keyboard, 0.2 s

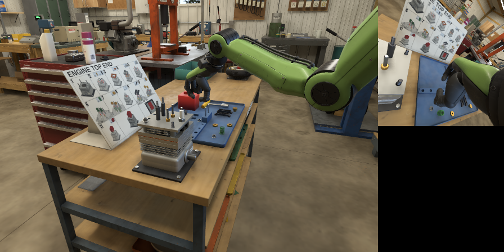R 29 255 763, 6 99 10, -64 -3 76, 13, tips 17 27 106, 17 67 108, 6 43 74, -10 40 66. Base. Camera 1240, 0 42 91, 100 1 0

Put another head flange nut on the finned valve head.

> d31 f22 w23 i2 e2 l1 x1
